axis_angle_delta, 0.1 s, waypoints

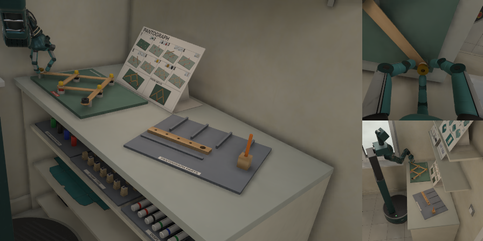R 470 330 837, 0 0 -100, -80 60 0, 37, tips 0 -27 152, 23 13 152, -23 13 152. Base. Camera -629 -916 1393, 82 38 -43, 47 -88 12

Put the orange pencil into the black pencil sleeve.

position: 1.6 -1.4 4.6; rotation: 0.15 -0.13 -0.98 0.4; gripper: 2.9; thumb: 0.0 0.4 0.0; index: -0.4 -0.2 0.0; middle: 0.3 -0.2 0.0
base: 0.0 0.0 0.0
